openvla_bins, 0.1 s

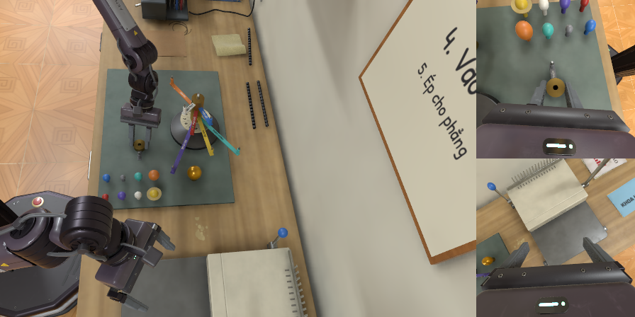R -159 223 664, 30 61 73, -32 79 -53, 110. L -310 -48 1090, -19 85 48, -98 -17 -9, 36. Base. Camera 984, 16 -50 -85

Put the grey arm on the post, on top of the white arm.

128 128 128 128 128 128 255 129 125 124 128 128 128 56 128 128 128
